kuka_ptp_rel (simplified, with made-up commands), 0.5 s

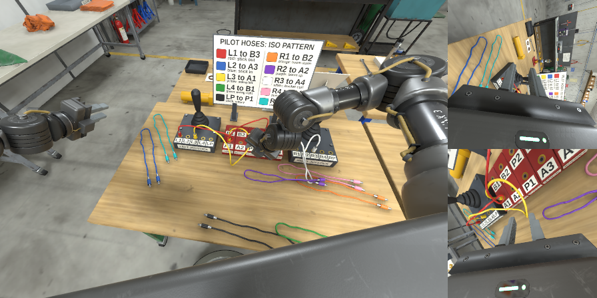R joints 88 37 -106 128 -67 -42 38, 499 -191 161, 50 14 -85, -56 -70 -44, 27. L joints 89 65 -102 116 -15 -28 -19, 635 301 305, 83 -35 -44, 20 -56 81, 27. Torso joints 804. Base. Head -10 53. Camera 123 -13 691, 59 -11 -80, -18 -98 0

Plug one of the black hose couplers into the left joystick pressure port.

R: PTP_REL {A1 -18.12, A2 -2.23, A3 5.82, A4 6.90, A5 15.35, A6 -8.38, A7 24.46}
L: PTP_REL {A1 -0.09, A2 0.03, A3 -0.02, A4 0.03, A5 0.14, A6 -0.03, A7 -0.11}
